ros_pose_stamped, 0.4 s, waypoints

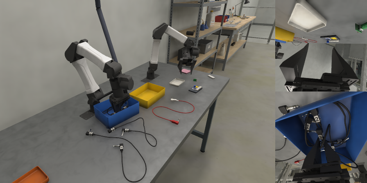R 222 -285 902, 5 16 -99, -97 26 -1, 13. L 333 390 933, 44 -64 -63, 81 59 -3, 75. Camera 826 -844 1474, -55 69 -48, 79 62 -1
right_pose: {position: {x: 0.2221, y: -0.2846, z: 0.9021}, orientation: {x: -0.606, y: 0.791, z: 0.048, w: 0.068}}
right_gripper: {position: 0.0125}
left_pose: {position: {x: 0.3335, y: 0.3898, z: 0.9331}, orientation: {x: 0.403, y: 0.806, z: -0.209, w: 0.379}}
left_gripper: {position: 0.0750}

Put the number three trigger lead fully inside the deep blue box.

right_pose: {position: {x: 0.2151, y: -0.3144, z: 0.9078}, orientation: {x: -0.598, y: 0.798, z: 0.043, w: 0.066}}
right_gripper: {position: 0.0113}
left_pose: {position: {x: 0.3343, y: 0.3909, z: 0.9332}, orientation: {x: 0.403, y: 0.806, z: -0.210, w: 0.379}}
